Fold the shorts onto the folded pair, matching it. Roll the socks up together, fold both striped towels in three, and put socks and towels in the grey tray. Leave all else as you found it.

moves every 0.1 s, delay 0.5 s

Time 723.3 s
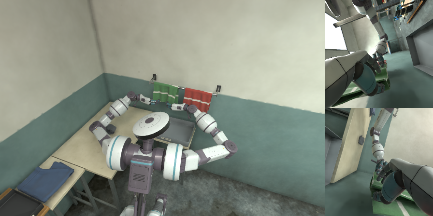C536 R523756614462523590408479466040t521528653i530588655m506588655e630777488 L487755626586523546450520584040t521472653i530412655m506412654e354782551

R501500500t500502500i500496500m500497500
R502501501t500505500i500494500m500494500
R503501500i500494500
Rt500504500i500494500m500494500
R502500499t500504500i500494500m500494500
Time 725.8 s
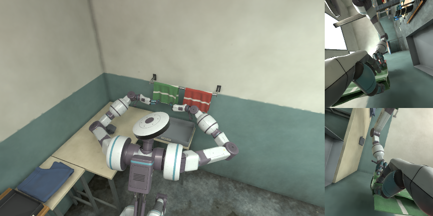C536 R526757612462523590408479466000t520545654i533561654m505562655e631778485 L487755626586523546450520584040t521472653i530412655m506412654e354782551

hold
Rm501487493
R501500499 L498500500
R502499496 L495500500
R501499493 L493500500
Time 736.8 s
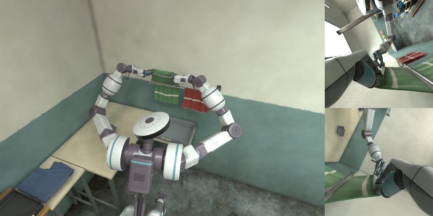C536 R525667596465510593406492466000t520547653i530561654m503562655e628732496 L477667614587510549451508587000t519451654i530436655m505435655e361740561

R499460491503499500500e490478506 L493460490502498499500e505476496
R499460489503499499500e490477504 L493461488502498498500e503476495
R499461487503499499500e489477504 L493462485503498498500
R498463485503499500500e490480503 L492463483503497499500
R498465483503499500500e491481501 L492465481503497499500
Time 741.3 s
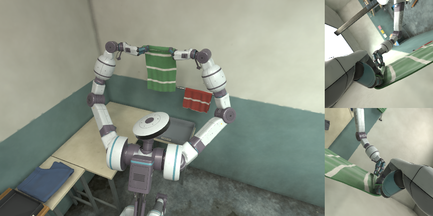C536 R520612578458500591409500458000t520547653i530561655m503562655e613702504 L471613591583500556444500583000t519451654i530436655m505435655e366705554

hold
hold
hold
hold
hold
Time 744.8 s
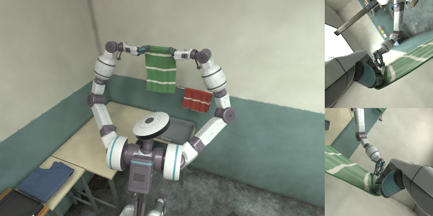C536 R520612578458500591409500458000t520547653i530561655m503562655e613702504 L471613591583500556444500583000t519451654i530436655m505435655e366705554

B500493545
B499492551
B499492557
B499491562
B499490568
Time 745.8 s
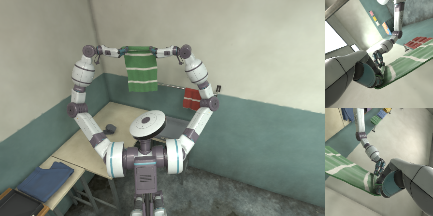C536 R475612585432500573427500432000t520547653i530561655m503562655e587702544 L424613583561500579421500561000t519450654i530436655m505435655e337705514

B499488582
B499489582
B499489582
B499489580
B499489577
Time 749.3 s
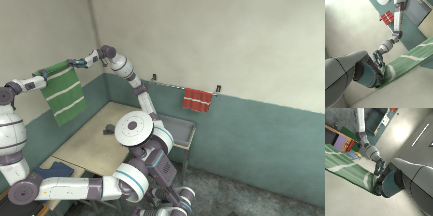C536 R357612521401500484516500401000t519548653i530562655m503563655e454702591 L331613478468500595405500468000t519450654i530436655m505435655e339705367

hold
hold
hold
hold
hold
hold
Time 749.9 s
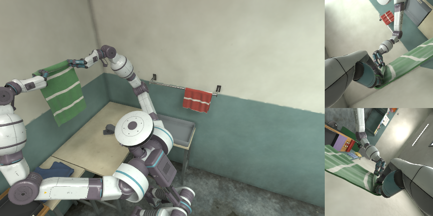C536 R357612521401500484516500401000t519548653i530562655m503563655e454702591 L331613478468500595405500468000t519450654i530436655m505435655e339705367

R502505502500500499500 L501505500500499499500
R504510503499499498500 L504510500499499498500
R506516504498499497500 L508516501499498497500
R508522505498499496500 L512522502498497496500
R511528506498498495500e515518513 L515528502497497495500e502513479
R513532506498498494500e518520514 L516532502497497495500e503515476
R513534506497498494500e517522513 L518534503497497495500e503514477
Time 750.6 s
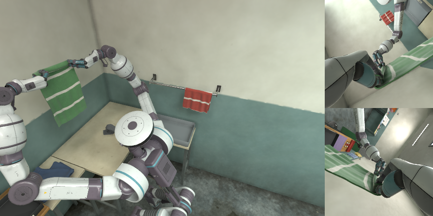C536 R358613521401500484516500401000t519548653i530562655m503563655e454702592 L332613478468501595405501468000t519450654i530436655m505435655e339706367

R512534506497497494500e517523512 L517535503497497494500e504513477
R512534506497497493500e517522511 L516535502497497494500e505512477
R512535505497498493500e518522510 L516535502497497494500e505512478
R512535504497498494500e519522510 L517534501496497494500e507508479
R513534504497497494500e519521509 L517534501496497494500e508507479
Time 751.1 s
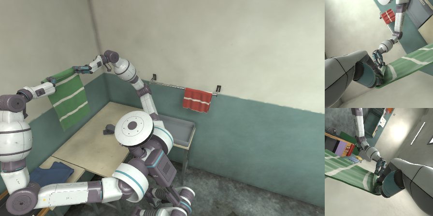C536 R362626523402507482518495402000t519548653i530562655m503563655e460711597 L338626479463507593407506463000t519450654i530436655m505435655e339712358

R513534504497497493500e519521508 L517535501497497494500
R512535504497498493500e520520507 L516536501497497494500
R511535503498498493500e520518506 L516535500496497494500
R513535502498498493500 L516534500496498494500
R514534501498499493500 L517534499497498494500
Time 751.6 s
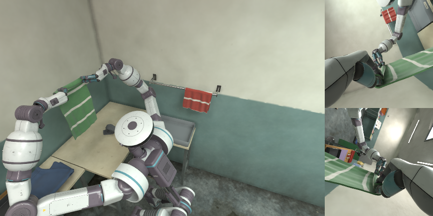C536 R370647525404517477521486403000t519548653i530562655m503563655e473725604 L348647480458517589412514456000t519450653i530436655m505435655e343719343

R515534501498499493500e527514504 L517535499497498494500
R516534501498499493500 L518534499497498493500
R516534501498499493500 L518534499497499493500e510503485
R515534501498499493500 L517535499497499494500e509505486
R514534500498499493500 L516534498497498494500e508506487
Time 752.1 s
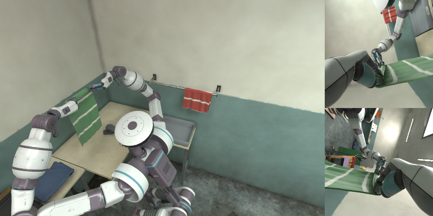C536 R376664526407526473522480404000t519548653i530562655m503563655e482733607 L356664481456526586416520450000t519450653i530437655m505435655e346722335

R513535500498499493500 L515535498496498493500e508505487
R511536500497499492500 L513536499496498493500e507506488
R508537501497499492500 L510537499497498493500e506509490
R505538501498499493500 L505538500497498493500e506509490
R502538501498500492500 L501538500496499493500e505509491
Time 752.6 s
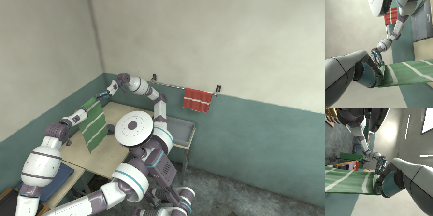C536 R385684526411536471520473406000t519548653i530562655m503563655e500742609 L367685480456536582421528446000t518450653i530437655m505435655e352726325

R499538501498501491500 L499538500496499493500e504510493
R496538502498501491500 L496538501496499492500e503511493
R494537503498501492500 L494538502496499492500
R487534505498500493500 L486535505496499493500
R480531508498500494500 L479531507497500495500
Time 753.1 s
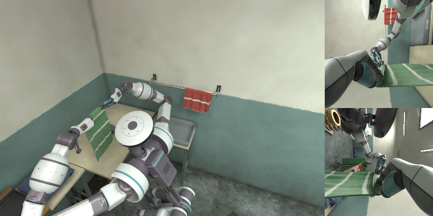C536 R390705526417546468517466407000t519548653i530562655m503563655e512748608 L372705480459546579427534441000t518450653i530437655m505435655e355730320

R473527511499500495500 L472526509498500495500
R470522512499500496500e478508503 L468523511498500495500
R469520512499500496500e474506502 L468521511498500496500e491509509
R469520512499501496500e475508502 L469521511498500496500e493509509
R471522512499501496500e477510501 L470521510499499496500e493511509
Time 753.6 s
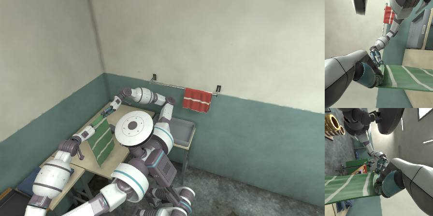C536 R387722527423555467511461409000t519548653i530562655m503563655e514751607 L370723481464555575432539438000t518450653i530437655m505435655e355735318

R472523511499501496500e478509500 L470523510498499497500e491512511
R471523511499501496500e478508500 L470524511498499497500e492512511
R471523511499501496500e478508499 L470525511498499497500e491512512
R471524511499501497500e478509499 L470525510498499497500e493512512
R472524511500501497500e478509498 L470524510498499497500e492512512
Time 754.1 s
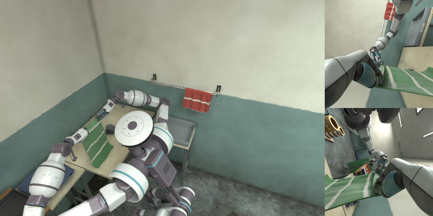C536 R370737533429561465508457410000t519548653i530562655m503563655e499757609 L353737487470561573435543437000t518450653i530437655m505435655e350743324

R472523511500501496500e477508497 L470524510499499497500e491513514
R472522511499501496500e477508497 L470524510499499497500e493513512
R471523511499501497500e477508496 L470525510498499496500e492512514
R472524511500501497500e477508496 L471525510498499496500e492512516
R472524511500501496500e476508495 L470525510498499497500e492513516
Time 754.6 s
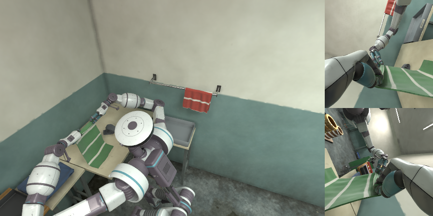C536 R354750539433565464504455411000t519548653i530562655m503563655e486762608 L337750493473565571438545435000t518450653i530437655m505435655e345750330

R472523511500501496500e476507494 L470524511498499497500e491512518
R472523511500501496500e476507494 L470525510498499497500e493511517
R472524511500501497500e476507493 L471525510498499497500
R472524510500501497500e475507492 L471525510497499497500
R472523511500501496500e475507491 L471524510497499497500
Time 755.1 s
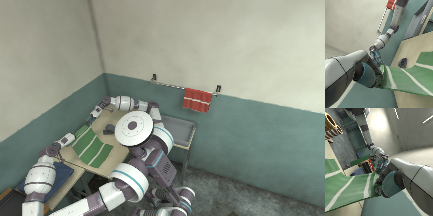C536 R339763545437569464501454411000t519548653i530562655m503563655e473767606 L322763499477569569442547434000t518450653i530437655m505435655e341758339

R472523511500502496500e474505491 L471525511498499497500
R472523511500502496500e475504490 L471525510498498497500
R475521509500501497500e476504490 L474522509498499498500
R480517507500501498500e480502492 L478518507498499499500
R486513506500501498500 L484515505498499499500
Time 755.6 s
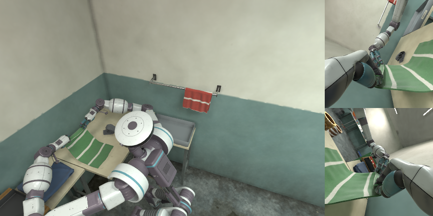C536 R323776551442573463497453412000t519548653i530562655m503563655e458771601 L306776505481573566445548432000t518450653i530437655m505435655e337764349

R490507504 L489509503499499499500
R495503502 L494504501
R499500501
hold
hold
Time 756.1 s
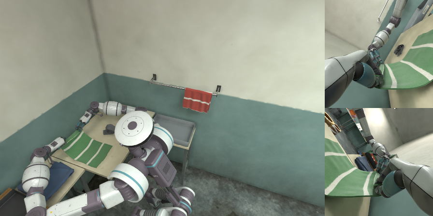C536 R311787555446576463493452413000t519548653i530562655m503563655e448773597 L294787509484575564447548430000t518450653i530437655m505435655e334768357

R502502501500500499500 L501503499499500499500
R504504500500501497500 L503505499498500498500
R507507500499501496500 L506508499498499496500
R509509500499500495500 L508510498498499495500
R512511499499500493500 L511512496497499494500
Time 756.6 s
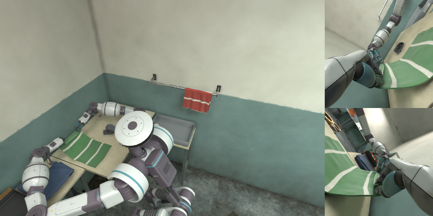C536 R308789556446576463492452412000t519548653i530562655m503563655e445774596 L291789510484576563448548429000t518450653i530437655m505435655e334770360

R514512497499501492500 L513513495496500494500
R517512496498501492500 L515512494496500494500
R517510496498500493500e512498505 L516511493496499493500e502497492
R517509495499500493500 L516511492496499493500e502496492
R518508495499500493500 L515510492497500494500e503498491
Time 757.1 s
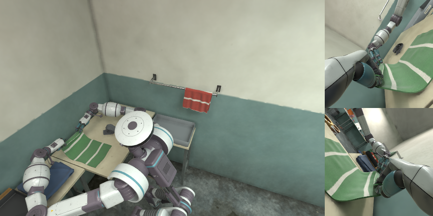C536 R311793556452579462489452413000t519548653i530562655m503563655e447774596 L294793510488579561452549427000t518450653i530437655m505435655e334770359

R517510495498500493500 L516511492497500494500
R517511496498500493500 L515512493496500494500
R516512496499500494500 L515513493496500494500
R516512496499500494500 L515513492497500494500
R516512496499500493500 L514514492497500494500
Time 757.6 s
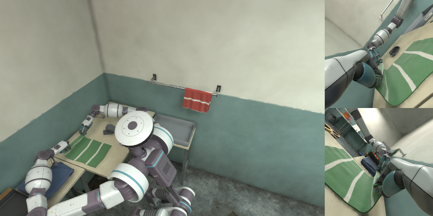C536 R320799553462584461481451415000t519548653i530562655m503563655e452774599 L303799507497583555458549424000t518450653i530437655m505435655e335769355

R516512496499501494500 L514513493497500494500
R516512497499501495500e512500504 L514513493497500495500e502498493
R516512497499500495500e512498504 L514514493497500497500
R514511497500500496500 L513512494497500498500
R512509497 L510510494498499498500
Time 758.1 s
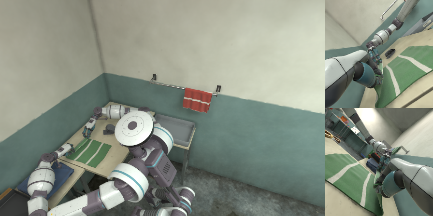C536 R329806550472586458476451416000t519548653i530562655m503563655e457776600 L312806503506586550463549421000t518450653i530437655m505435655e337771352

R509507498500500498500 L507507495498499498500
R507505499500500498500 L505506496
L502504497499500499500
L500502498
R501500502
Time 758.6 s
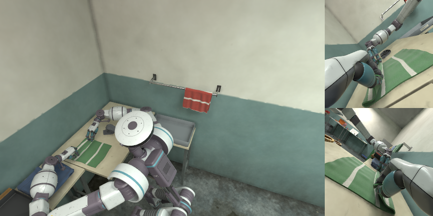C536 R337812547479588457471452417000t518548653i530562655m503563655e463777601 L319812500512588546466548419000t518450653i530438655m505435655e338771349

hold
L500501498
R502500501 L502501497
R504500500 L504502497
R505500500 L506502497
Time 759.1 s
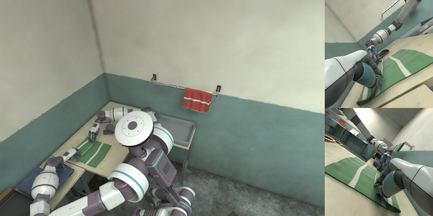C536 R339814546480588457471453417000t518548653i530562655m502563655e463777602 L321814500514588546468547418000t518450653i530438655m505435655e338772349

R504500500 L506501496
R504501500 L506501496
R504501500 L505502496
L503502497
hold
hold
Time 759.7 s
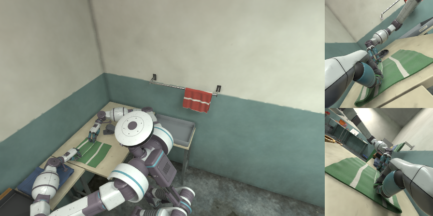C536 R340815546480588457471453417000t518548653i530562655m503563655e464777602 L323815499514588546468547418000t518450653i530438655m505435655e339772348

hold
R499499501t507535484 L499500501t508463483
R497499500t506524490i499486493m504493495 L499501504t506475489i499515493m501505496
Rt504502497i500506499m503509499 L499500503t504499497i500493500m501492499
R499498500t503487500i499519500m502517499 L500499501t503515499i499482500m501486499
Rt502483500i499521500m501515498 L500498499t503519500i499479500m501483500
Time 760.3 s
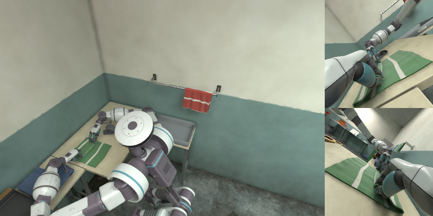C536 R341815545480588457471453417000t518548653i530562655m503563655e465778602 L325815498514588546468547418000t518450653i530438655m505435655e339772346

R501497501t502481502i498520500m501515500 Lt503521501i498480499m500486501
R501498503t500492501i500508500m501507500 L499498497t501509501i499492500m500494501
R502497504t500499501i500501500m500503501 L499497496t500501501i500499500
R502497506 L498497494m500501500
R503497508t500502500 L498497492e502496494
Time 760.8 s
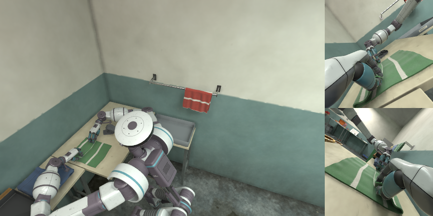C536 R340815545480588457471453417017t521539652i530577654m505577654e464777602 L325815499514588545468547418017t521460652i530423655m506422654e339772347

R504497511 L496497489t500499500i500501500e503495492
R505496513 L495497487
R505495515 L494496485
R505493514e505493503 L495493485
R505488513 L495487487
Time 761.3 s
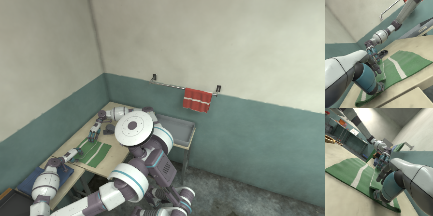C536 R341813548480588457471453417031t521532654i530584654m506583654e466777602 L324813496514588545468547418031t522468654i530416655m506416654e340771345

R504485511 L496484490
R503490506 L498489494
hold
R499500500
hold
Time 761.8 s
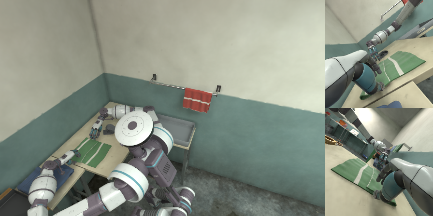C536 R343810555480588457471453417030t522533653i530584654m506583654e468775603 L322810490513588545468547418030t522467654i530417655m506416654e342770340

R500499500t500498500i500502500m500502500 Lt500502500i500499500m500499500
R502498499501502499500t500494500i500505500m500505500 L502498499499498500500t500505500i500495500m500495500
R504495498501505497500t500493500i500506500m500507500 L503496498497496499500t500507500i500493500m500493500
R507492497502507496500i500505500m500505500 L505493497496493498500e502483492
R509490497503510495500 L507491497494490498500
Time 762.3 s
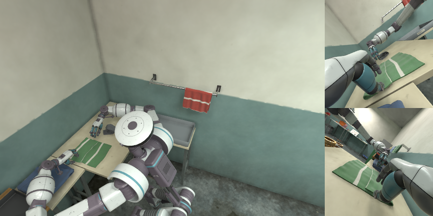C536 R344807557480588457471453417030t522533653i530584654m506583654e469773604 L321807488514588545468547418030t522467654i530417655m506416654e342768338

R511488495504513493500 L509489496493487497500
R513487495504515492500 L511489496492485496500
R513487494504515492500 L511488495491485497500
R513488494504515492500e521477505 L512489496491485497500
R513491494504515492500 L512491497491485496500e502470496
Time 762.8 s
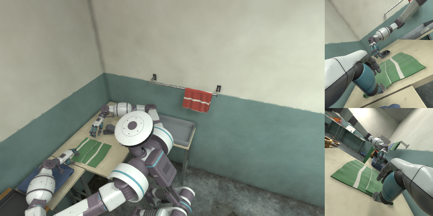C536 R347804556482591462459458419044t521526653i530590654m506590655e475769606 L322804486511591541478542412044t521474654i530410655m506410654e343761335

R513492495504515492500 L512493497492485496500
R512495494504515492500 L512495497492484497500
R512497494505516492500 L512498497491484497500
R512498493504517494500 L513498498493484498500
R513499493504517496500 L514499498494483499500e498489504
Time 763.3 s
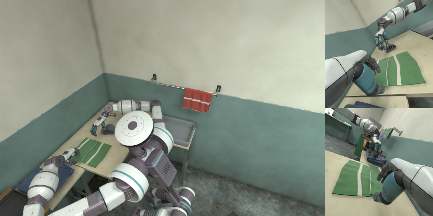C536 R353798554487595473434471431044t521526653i530590654m506590655e484761608 L328800484508595529504529404044t521474654i530410655m506409654e344750332

R512500491504517497500 L515500500495482500500e496489509
R511500489503517497500 L515500502495482500500
R510500488503517497500e505492500 L515500503495483500500
R510502487504518497500e501492500 L516501504495483500500
R510502485504518497500e496493500 L517502505495482500500
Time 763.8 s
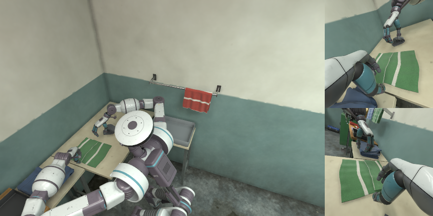C536 R360797551493598483413486453044t521526653i530590654m506590655e492752609 L334798482506598518534515407044t521474654i530410655m506409654e344740333

R509504484503517497500 L518503507495482500500
R508504484504517497500 L519503508495483500500
R508505484504517496500 L518504508494483499500
R507504485503515497500 L516504507495485500500
R505505487503513498500 L514504507496488500500
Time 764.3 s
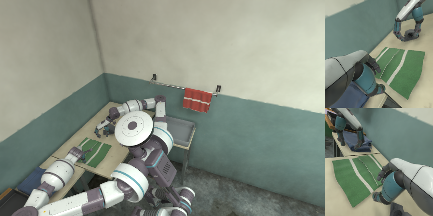C536 R367797544495600492401494486044t521526653i530590654m506590655e495747609 L343798483501599510565507425044t522474654i530410655m506409654e340734343

R504504489503510498500 L512504505496491500500
R503503492502506498500 L508503503497493500500e495494522
R502502496501503499500 L504502502e498493511
Le500496505
Re501498501 L501500500
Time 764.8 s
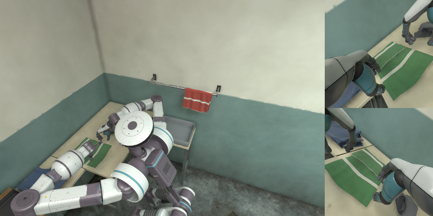C536 R371799537498600498401498513044t521526653i530590654m506590655e488747609 L351799486500600504583502445044t522474654i530410655m506409654e334731359

hold
hold
hold
hold
R501503500t500504500i500497500m500496500 L502503500t500495500i500504500m500504500
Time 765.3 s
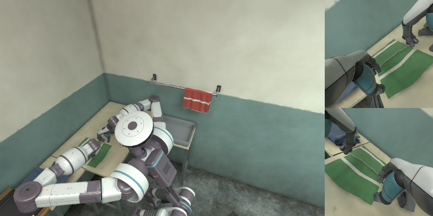C536 R372801534500600500402500522044t521526653i530590654m506590655e482747608 L354801487499600500588501452044t522474654i530410655m506409654e332728368

R502507499i500496500 L504506500t500494499i500502500m500501500
R503511499t500502500i500499500m500499500 L506511500t501483497i500509499m500505499
R504515499t500509498i500496499m500498499 L507515500t500499500i500502500m500502500
R504520499t500501500i500499500m500499500 L507519500t500495499i500505499m500503499
R504522499t500504500i500498500m500498500 L506522500t499507501i500498500m500501500
R503521499t501509498i500494499m500496499 L504521500
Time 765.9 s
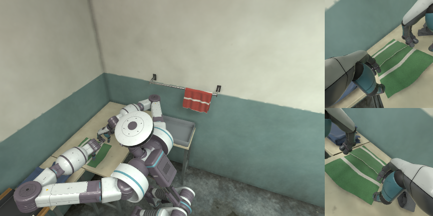C536 R372802534500600500402500522039t522528653i530588654m506587655e482747608 L355802487500600500588501452039t522471653i530412655m506412654e331729369

R501517500t500498500i500500501m500499500e500504500 L502518500i500498501m500500501e499509503
R500513500m500501500 L500514499
R500509500i500503501 L500510499
R500508500 L500507500
R500506500 L500506500
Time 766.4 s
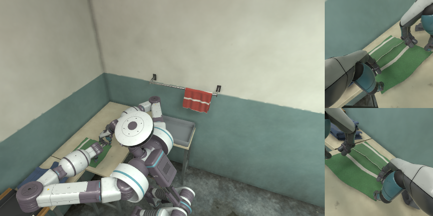C536 R374812533500600500402500522031t522534653i530585654m506585654e483752608 L358812487500600500588501452033t521468653i530415654m506414654e330736372

R500505500 L500506500
R500504500 L500504500
hold
hold
R499502500t500501501i500498500m500499501 L499501500t500499501i500503500m500502500
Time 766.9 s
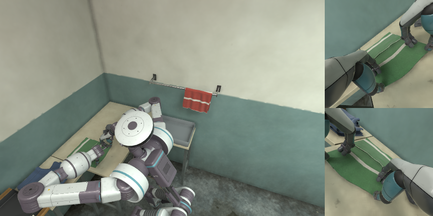C536 R374817533500600500402500522035t521531653i530585655m506586654e483753608 L359817487499600500588501452035t521469653i530415655m506414655e329738373

R498502500t500504500i500495500m500496500 L498501501t500495501i500506500m500505500
R498501501t500505500i500495500 L497501501t500495500i500506500m500505500
R498502501t500506500i500495500m500495500 Lt500494500i500506500m500505500
R498502501i500494500 L498501501t500494500i500506500m500505500
Rt500504500m500496501 L498501501t500495500i500507500m500505500
R498502501t500505500i500494500m500496501 L498501501t500495500i500507500m500505500
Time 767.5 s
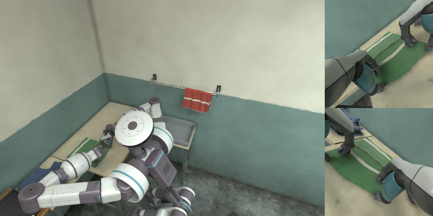C536 R374818533499600500402499522034t521530653i530584655m506585654e483754608 L358818487499600500588501452034t521469653i530416655m506415655e329740373

R498502501t500505500i500494500m500495500 L498501501t500494500i500507500m500505500
R498502501t500505500i500494500m500495500 L498501501500500499500t500494500i500508500m500505500
R498502501t500505500i500493500m500495500 L498501501t500494500i500508499m500505500
Rt500506499i500493499m500495500 L498501500t500494500i500509499m500505500
R499502502t500506500i500493499m500495500 L498501500t500494500i500508499m500505500
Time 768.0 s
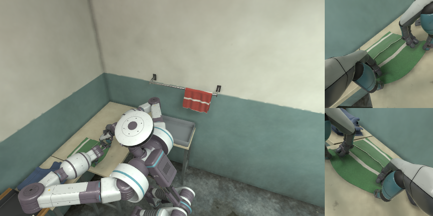C536 R373818534500600500402499522022t521536654i530578655m506579654e482754608 L357818487499600500588501452018t521462654i530424655m506422655e329740373

R498502502t500505500i500493499m500495500 L498501501t500492499m500505500
Rt500505500m500495500 L498501501t500496499i500504499m500506500
R499502501t500502499i500493499m500495500 Lt500496498m500506499
Ri500498499m500495500 Lm500507499
Ri500498499m500494500 Lt501485496i499509497m500503498
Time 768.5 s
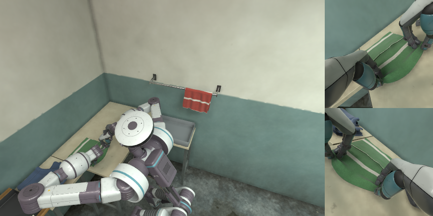C536 R372818534500600500402499522006t521544653i530569655m506571654e482754608 L356818488500600500588500452003t521456654i530434656m506430655e329740372

Rt501512497i499493497m500498498 Lt502471490i498517493m501506496
Rt502527491i499486494m501495496 Lt504459484i498524489m501509494
Rt504540485i499478490m501491494 Lt505456481i498527487m501511494
Rt505542482i499476488m501490494
hold
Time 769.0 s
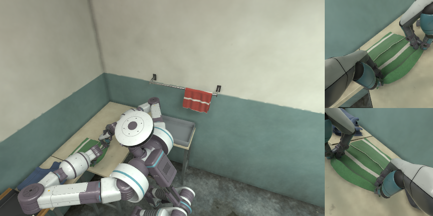C536 R371818534500600500402499522002t521542654i530564655m506564655e481754608 L356818488500600500588500452001t521457655i530436655m506436655e329740372

Rt505540482i499473487m501490495
hold
hold
R499499501499500499500 L498498501499500499500e500494501
R497495501499500497500 L496494502499500498500
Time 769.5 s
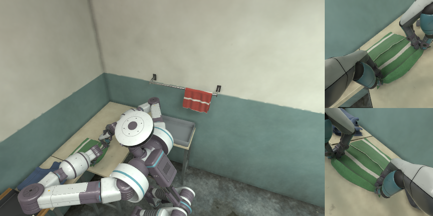C536 R371818534500600500402500522000t521545654i529565655m506562653e481754608 L356818488500600500588500452000t521454654i531435656m506436654e329740372

R494490502499500495500e490489499 L494489503498500496500
R490485503498500494500 L490485503498500494500
R485483505497500492500 L485483505497500493500
R482484507497500491500 L481484506496500491500
R479483508497500490500 L479484508497500490500m501511494
R479484508496500490500 L478484508497500490500e501491499
